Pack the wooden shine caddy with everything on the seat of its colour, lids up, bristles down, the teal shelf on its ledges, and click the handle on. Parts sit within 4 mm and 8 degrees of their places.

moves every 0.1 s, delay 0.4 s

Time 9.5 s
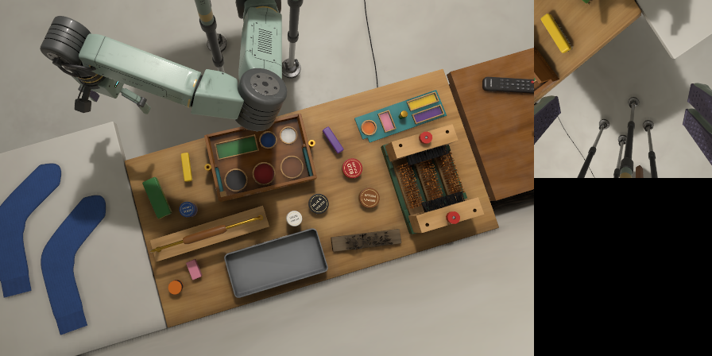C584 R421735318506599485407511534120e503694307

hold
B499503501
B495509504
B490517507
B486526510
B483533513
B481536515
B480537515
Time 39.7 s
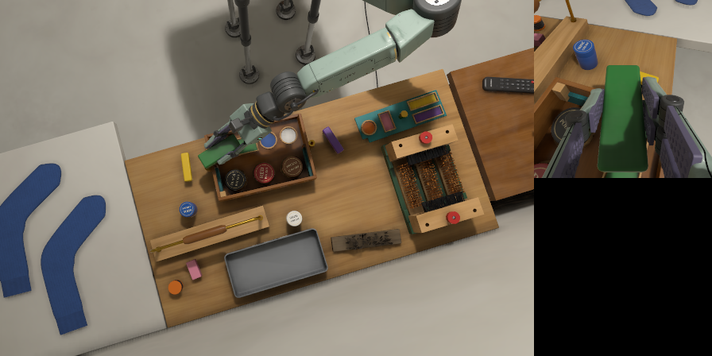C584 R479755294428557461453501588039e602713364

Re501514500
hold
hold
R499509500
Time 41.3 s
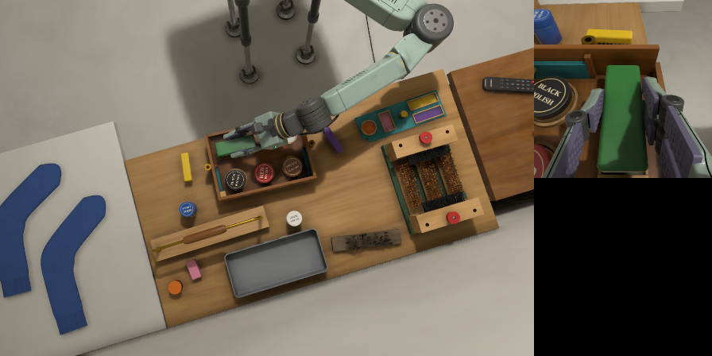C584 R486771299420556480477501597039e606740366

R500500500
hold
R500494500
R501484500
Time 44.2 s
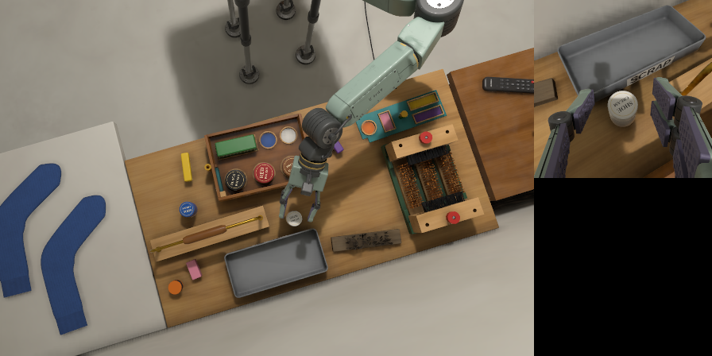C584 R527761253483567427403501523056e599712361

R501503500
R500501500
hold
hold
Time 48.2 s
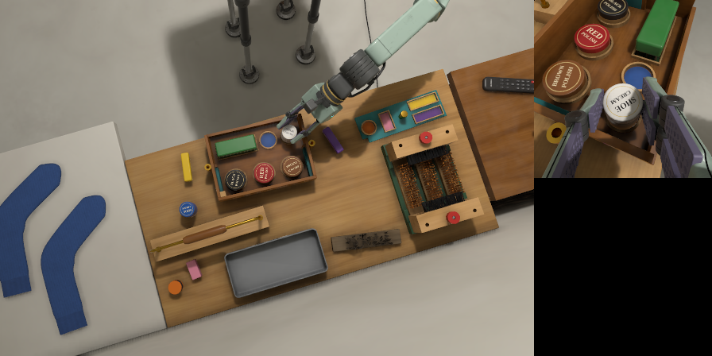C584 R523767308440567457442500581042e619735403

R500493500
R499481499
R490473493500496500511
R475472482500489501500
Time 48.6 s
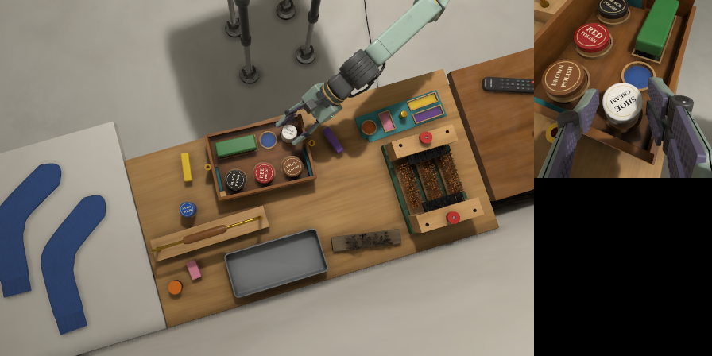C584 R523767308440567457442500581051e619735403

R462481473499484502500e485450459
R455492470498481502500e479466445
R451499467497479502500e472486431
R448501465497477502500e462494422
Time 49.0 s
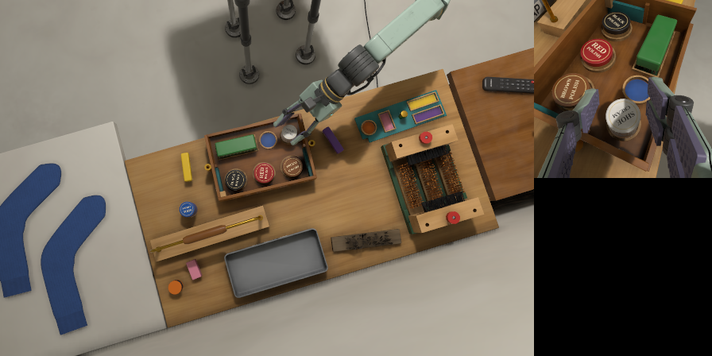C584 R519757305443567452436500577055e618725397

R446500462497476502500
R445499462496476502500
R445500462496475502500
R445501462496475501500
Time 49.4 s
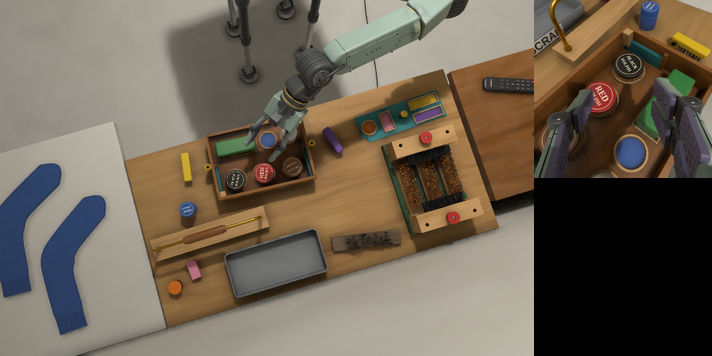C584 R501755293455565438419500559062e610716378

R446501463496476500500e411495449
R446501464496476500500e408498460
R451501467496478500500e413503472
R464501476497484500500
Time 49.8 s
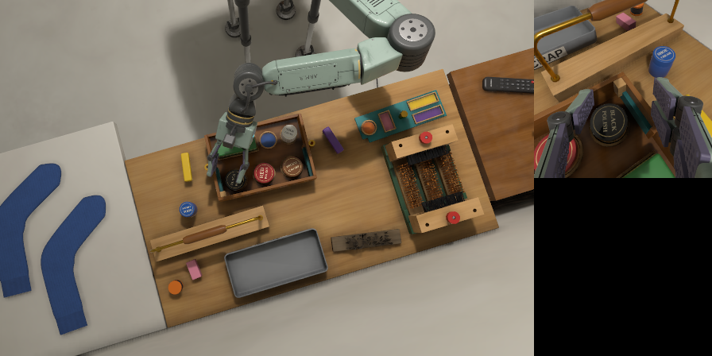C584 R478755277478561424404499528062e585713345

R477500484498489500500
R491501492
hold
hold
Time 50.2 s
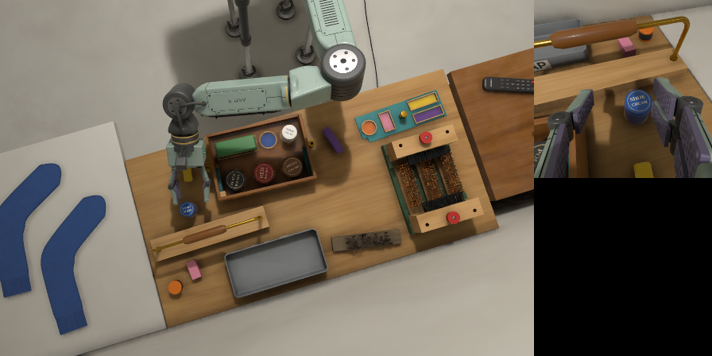C584 R455755262505557418400500494062e541713327

R500501500
R500504500500500500494
R500513499500499499500
R500522498
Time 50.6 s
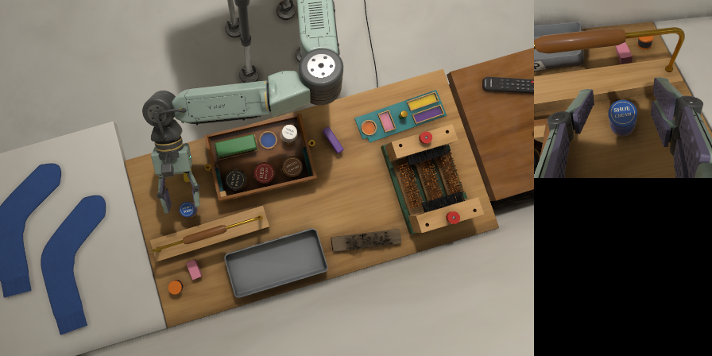C584 R453755260509556418401500489062e536714326

R500528495
R501528494
R501523495
R500514496500500500476
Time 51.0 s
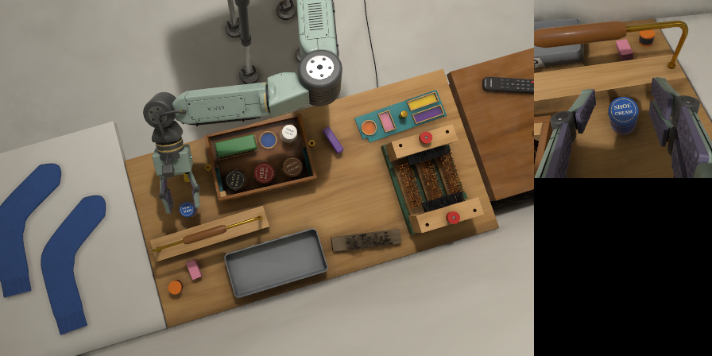C584 R453759259510556418401501488056e536715326

R500506498
hold
R500501500
hold
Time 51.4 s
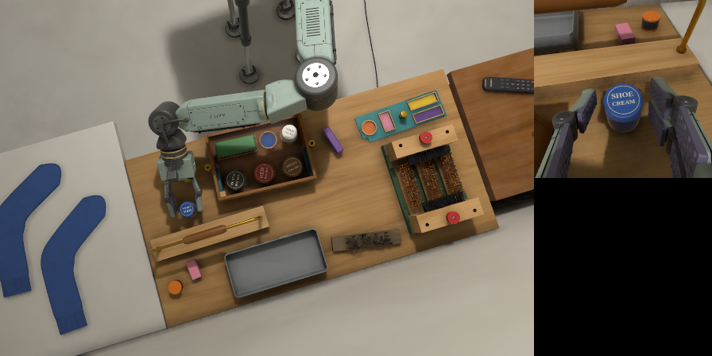C584 R453770257510556418401501488056e535721324

hold
hold
hold
R500489500
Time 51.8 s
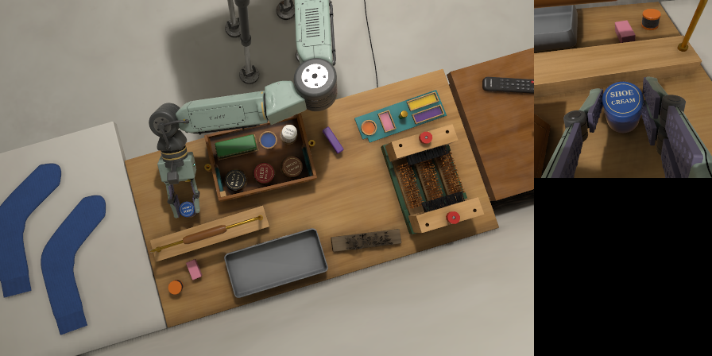C584 R453770257510556418401501488041e535722324

R501475501
R505457504500502500500
R512452510500506500500
R526464521500515500500e556475515
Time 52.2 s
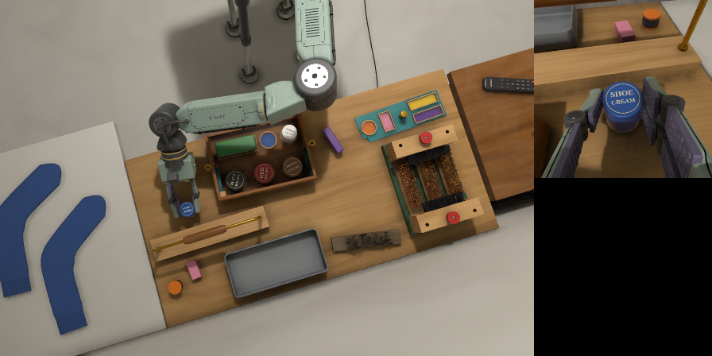C584 R453769257510556418401501488041e535721324

R540484532500524500500
R548497539500528500500
R549501542501529500500
R549502542501529500500e591508559
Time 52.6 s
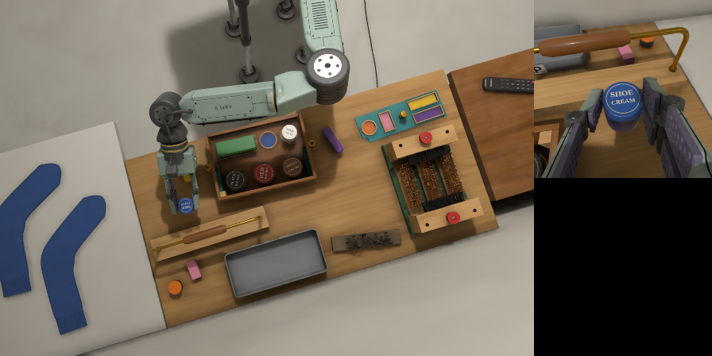C584 R458752262501556417400501499041e547712328

R548502542501529500500e583508570
R547502541501528500500e569504577
R546502541501528500500e556497582
R540501536500524501500e539494574
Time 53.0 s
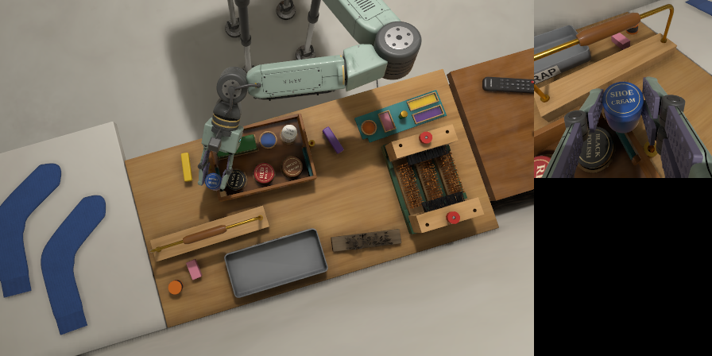C584 R476752276472556422406501534041e577711340

R536499530500521501500e529509560
R531500526500518501500e523536543
R526500521500516501500
R518500517500512501500
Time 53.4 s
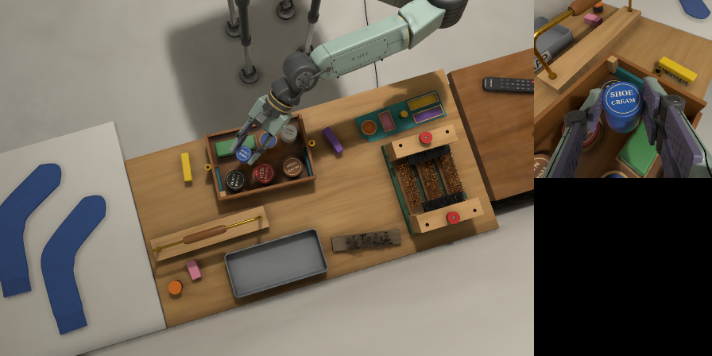C584 R498753295442557441429501570041e610712379

R510500510500507500500
hold
hold
hold
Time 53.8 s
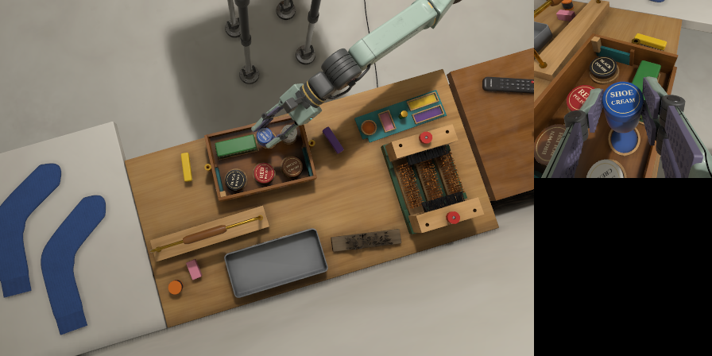C584 R509752305430556455446500584041e617727393

R500508499
R500518498
R499525499
R500528500
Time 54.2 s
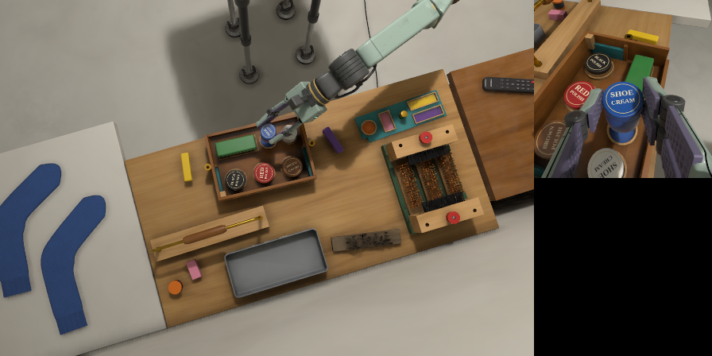C584 R509752305430556457448500585041e617729394

R500523500
R500516500
R500511500
R500509500
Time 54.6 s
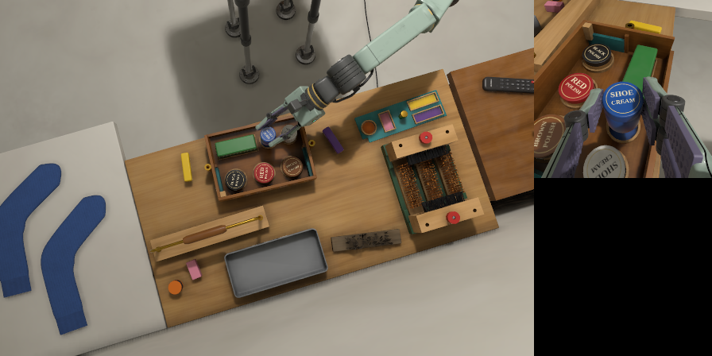C584 R509762305429556457448500585041e618733394

hold
hold
hold
R500500500500500500510
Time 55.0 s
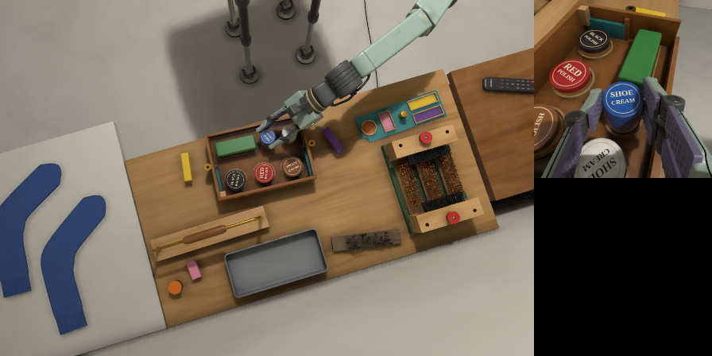C584 R509767305430556457448500585041e618735394

hold
hold
hold
hold
hold
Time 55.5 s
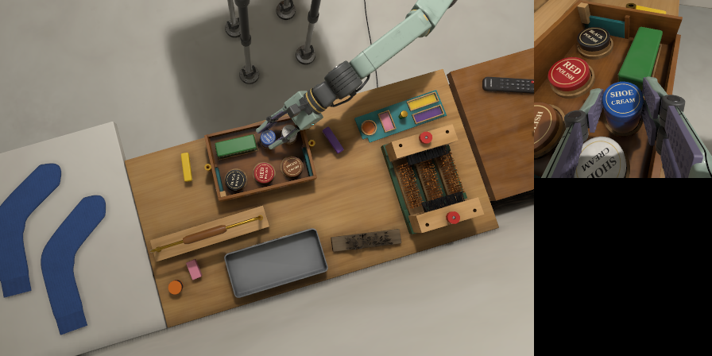C584 R509768305430556457448500585041e618735394

R500495500
R500484500
R503469501
R507455502
R520456505500496500500
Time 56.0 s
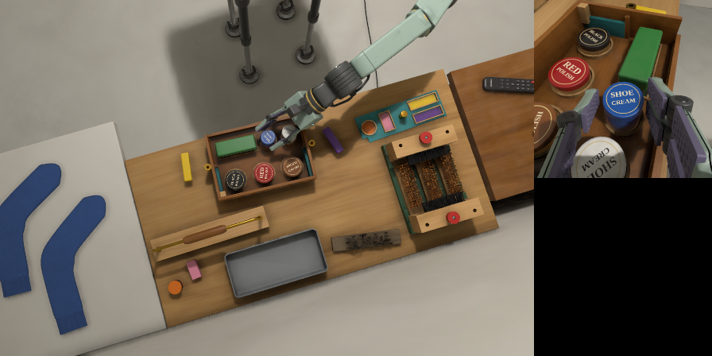C584 R509768305430556457448500585051e618735394

R537469508501488500500
R551484511501483500500
R557494513501482499500
R559500514501482499500
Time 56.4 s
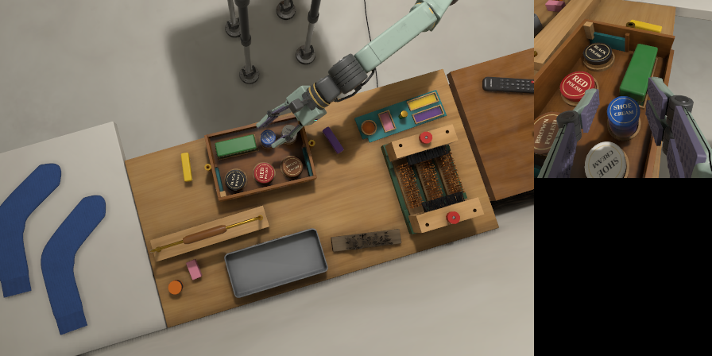C584 R512753306430556456447500585051e618729398

R559502514501482499500
R560502513501482499500
R561501514501481499500
R559501514501482500500
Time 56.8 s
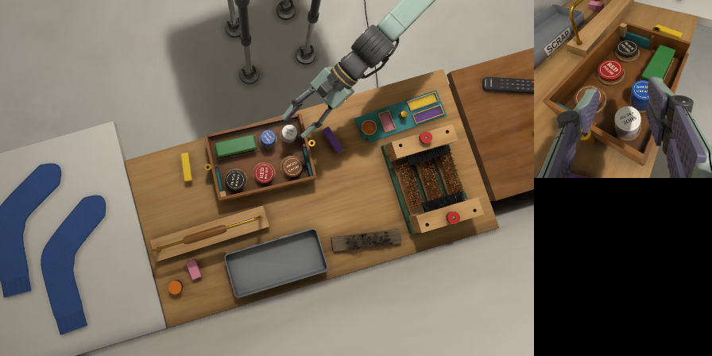C584 R533747311443558442428500570051e619726423

R560502514501482500500
R560502513501482499500
R561501514502481499500
R560501514502482500500
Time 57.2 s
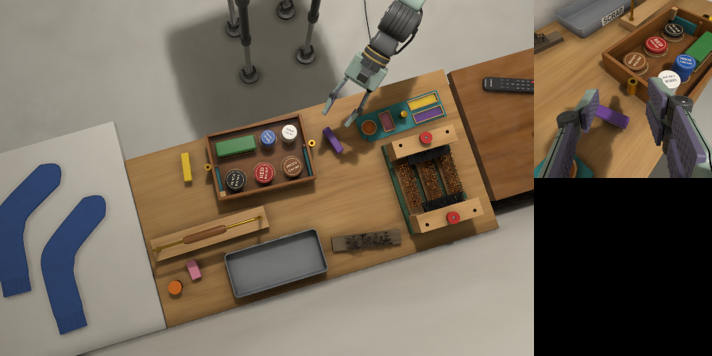C584 R559747317461559429412500548051e613727446

R557501514501483500500
R549501512501485499500e487490518
R534500509501489499500
R519500504501494499500
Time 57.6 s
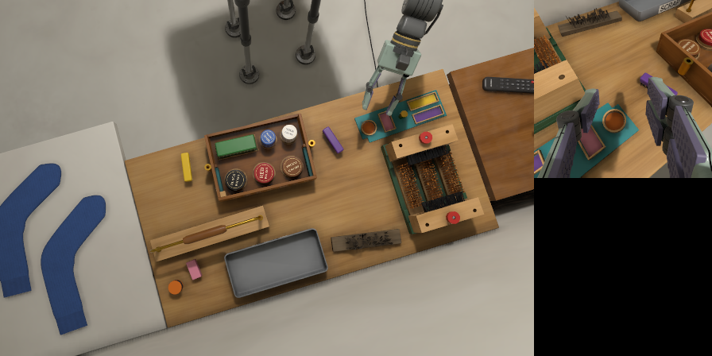C584 R584748323481560423403499524051e607727460

R508500501500497500500
R502500500
hold
hold
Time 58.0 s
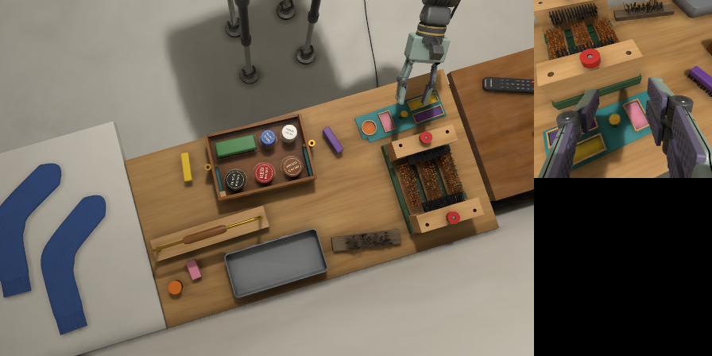C584 R602748327496561421400500505051e603724465

R499510499500500500483
R499522498
R499533495500500499500
R499540494
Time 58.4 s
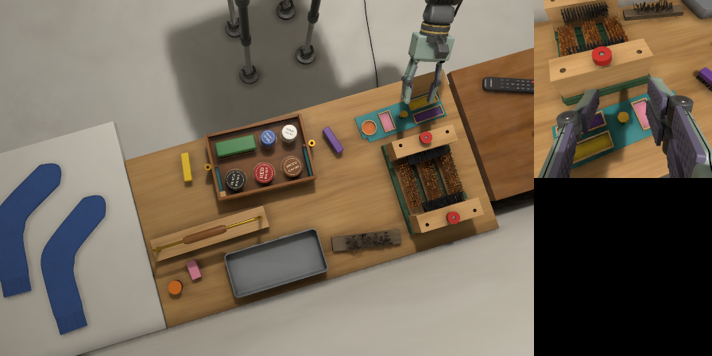C584 R603748328497561421400500504051e603724465

R498539493
R499533494
R499524495501500500500
R500515496501500500477
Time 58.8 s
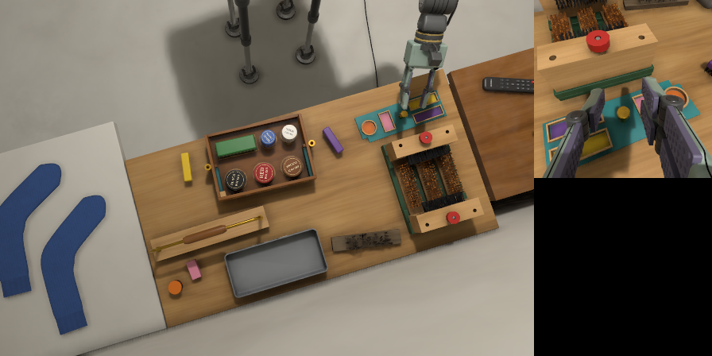C584 R603761326497561421400500504034e604728465

R500508498
hold
hold
R500500500
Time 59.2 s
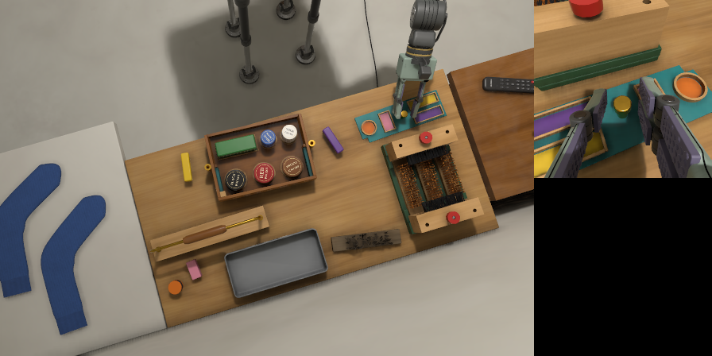C584 R602772323497562421400500504034e606733462

hold
hold
hold
hold
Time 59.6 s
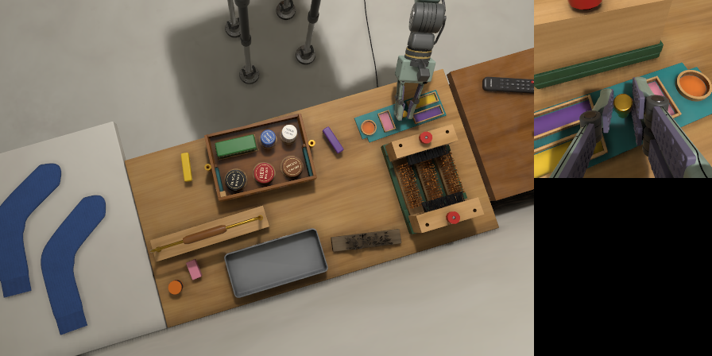C584 R602772323497562421400500504019e606733462

R500488500
R499473500
R495455498
R487447495
R469458488500501500500
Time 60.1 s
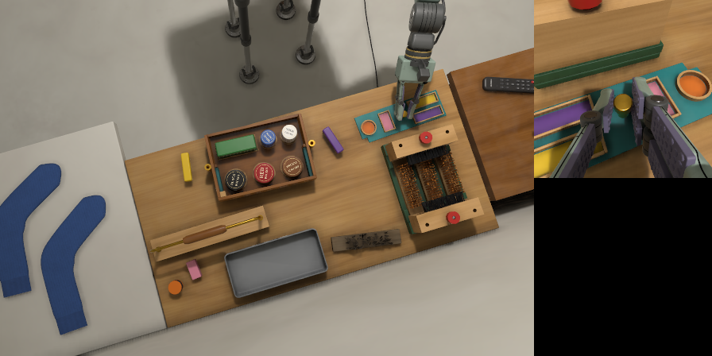C584 R602772323497562421400500504019e606732462

R452475480499502500500
R442489474499503500500
R441494472499503500500
R441496470500503500500
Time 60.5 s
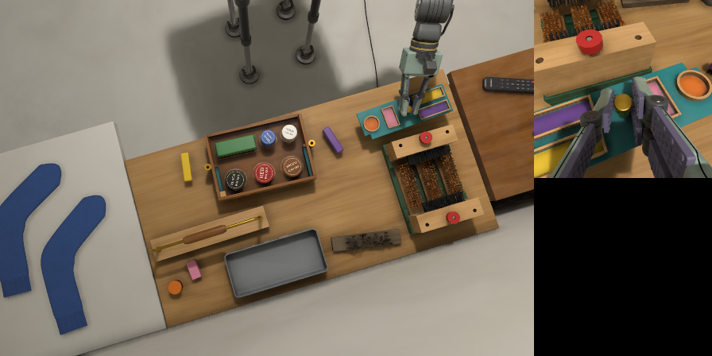C584 R599754322498562422400500504019e606721459

R440496469
R440497471500502500500e511488433
R439498473499503501500e508501427
R438500477e503501427
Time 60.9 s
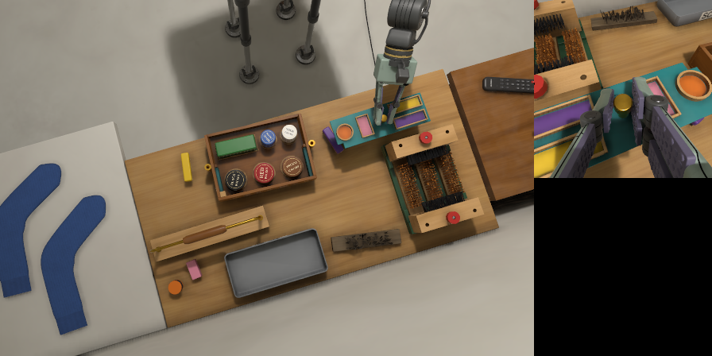C584 R578749313495562421400501507019e610711446

R438502481500502500500e494497426
R436502484500502500500e489505422
R437503485499502500500e482506424
R439507485499502500500e474498430
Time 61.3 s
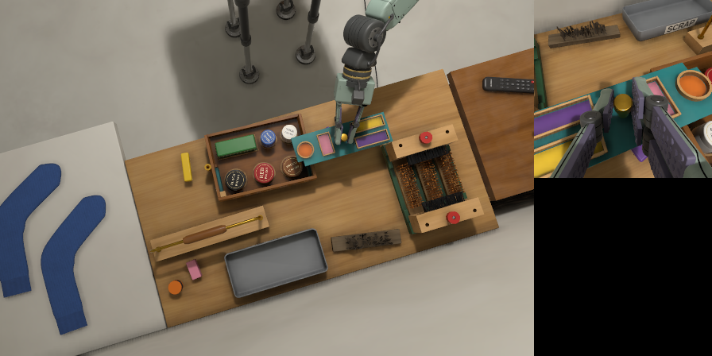C584 R552748300492562422401501510019e615706417

R442511486500503500500e467495437
R456513489
R472513492
R487508496
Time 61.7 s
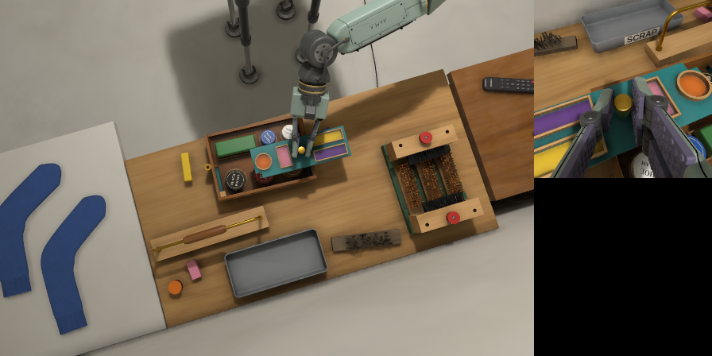C584 R522749291490561422401501513019e607706377

hold
hold
hold
hold
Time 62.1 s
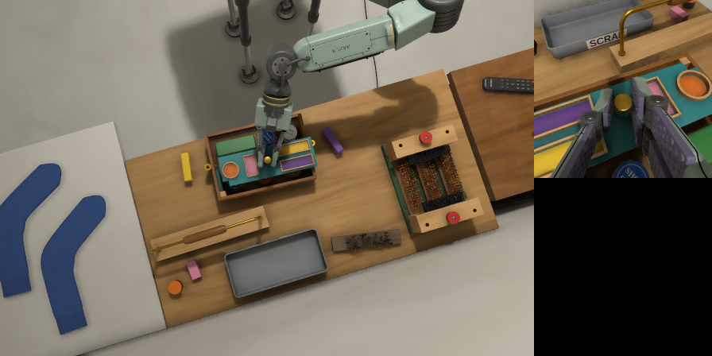C584 R506754287489561422401501515019e598706362

hold
R498500491500499503500
R497501483499499505500
R498505486500500504500
R499507495
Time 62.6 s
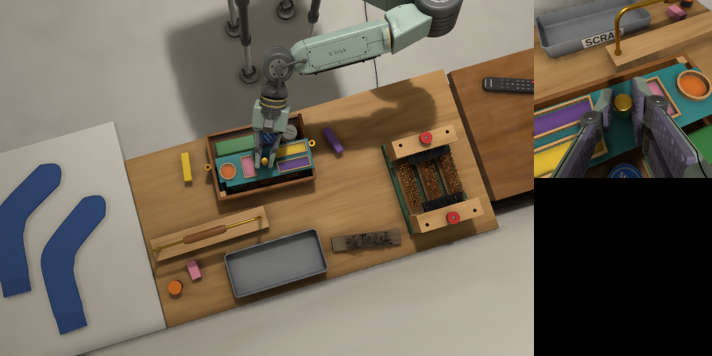C584 R506755287488561422401500515019e598706362

R502505499
R504503499
R503504498500500497500
R500505499501500495500
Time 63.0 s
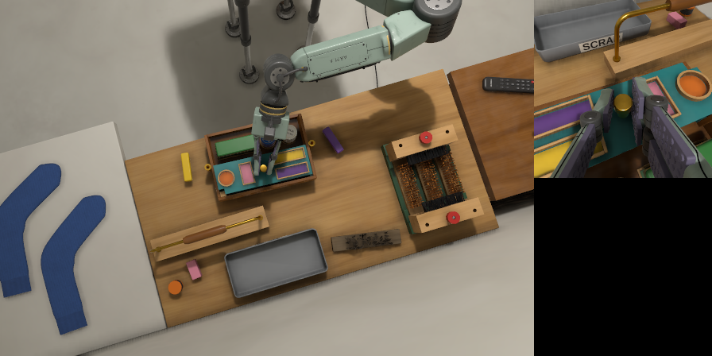C584 R505756282486561422401495514019e598710360

hold
R500501500500500498500
hold
hold
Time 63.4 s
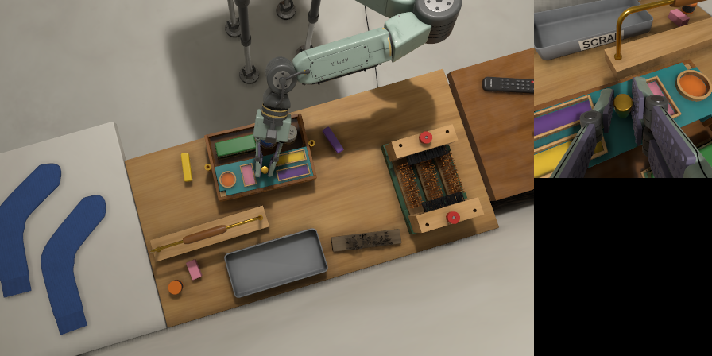C584 R506758282487561422401498515019e598710360

R500501500
R500503500
R499506500e498500498
R499507500e499500498
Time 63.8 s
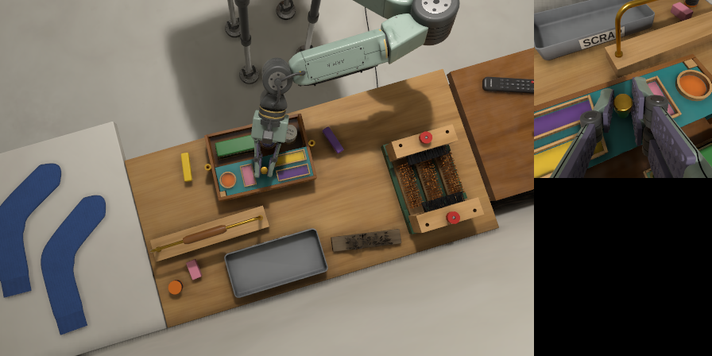C584 R505759281489562422401501515019e597710359

R500506500
R500505500
R500505500
hold
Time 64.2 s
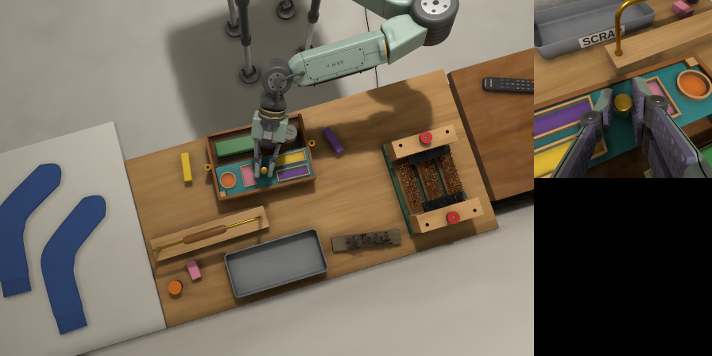C584 R505761281489562422401501515019e597710359

R500502500
hold
R500500500
hold
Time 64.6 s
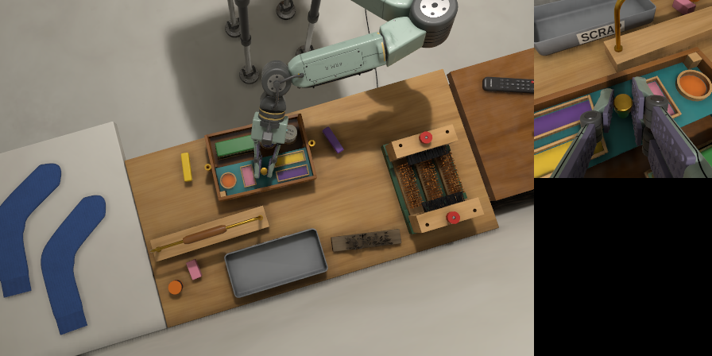C584 R505762281489562422401501515019e597711358

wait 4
R500500500500500500510
hold
hold
R499500500
hold
R500490500
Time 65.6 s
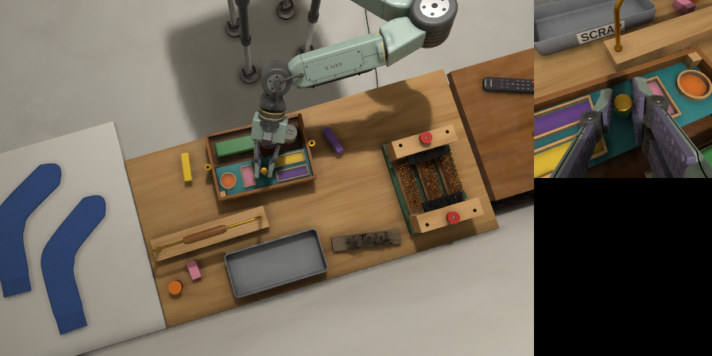C584 R505762281489562422401501515025e597711358

R502477500500500500540
R516474507500507500540
R533480516501516500540
R545489521501520501540
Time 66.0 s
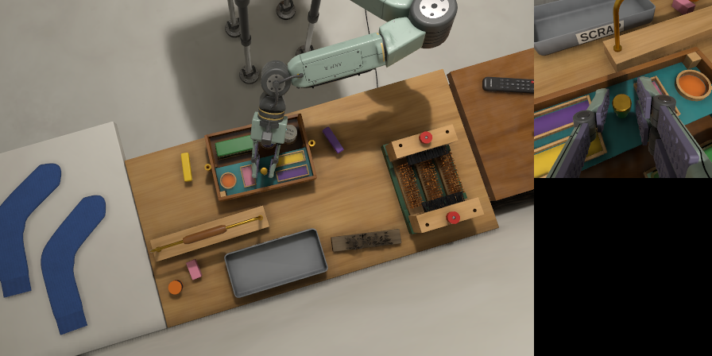C584 R505762281489562422401501515029e596711358

R547498523500522501540e536505583
R545503522500522501540e525502579
R544503520499520500540e517513565
R542502518499519501500e516540550
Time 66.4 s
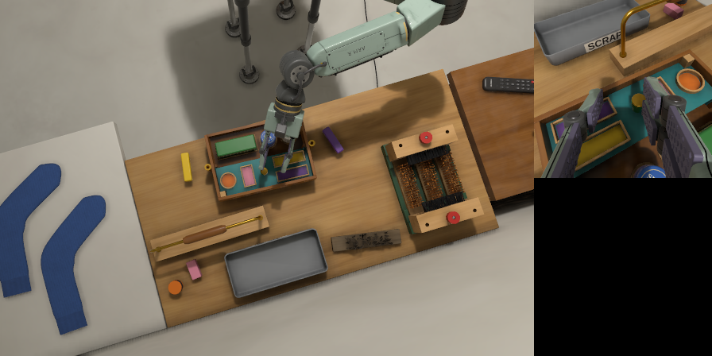C584 R517753287475563426405500532051e609709379

R541504518500519501500e513556537
R546505522501522500500e509568531
R549505524501524500500e503560521
R542504521500521501500
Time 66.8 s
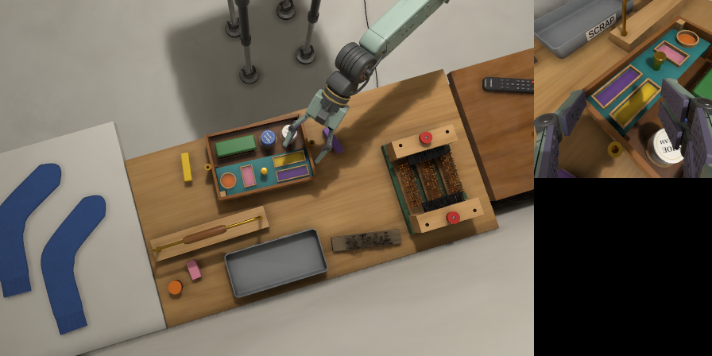C584 R535754296455562436419500558086e618716407

R528503515500515500500
R515503508
R505502503501503500500
hold
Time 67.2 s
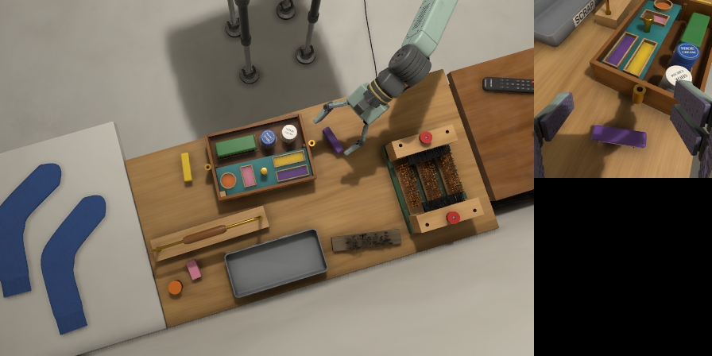C584 R552755304438562451438500578100e620736416

hold
hold
hold
R501500501
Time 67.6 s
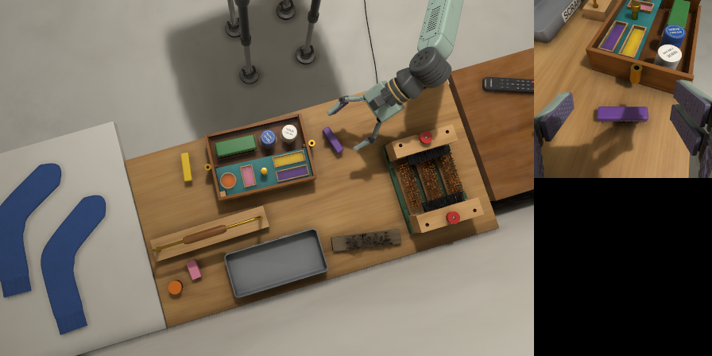C584 R557756307434561457446500584100e619743417

hold
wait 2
R497513498500500500494
R495526497499501499500
R492535495
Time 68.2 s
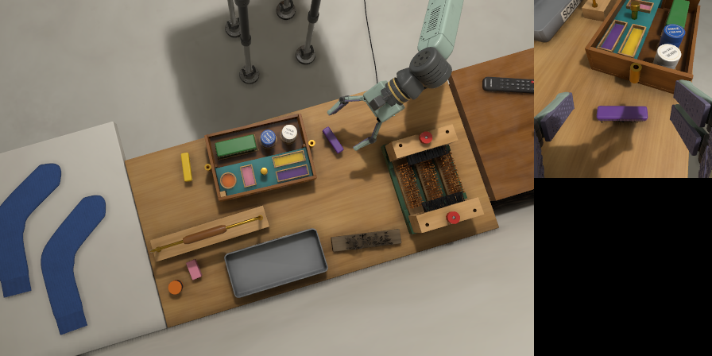C584 R558756307434562458446499584100e619743417

R492536495
R493530496
R496520497500500500476
R498510499
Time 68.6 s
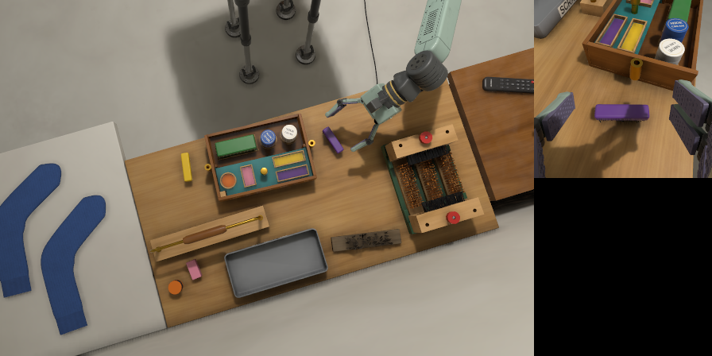C584 R557761306434562458446500584095e619745417

hold
hold
hold
hold
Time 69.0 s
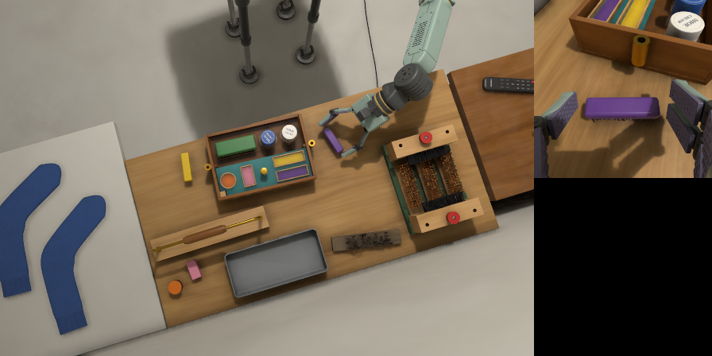C584 R554774305433562458447500585087e618752416

R500489500
R500476499
R499461499
R497452497500498500500
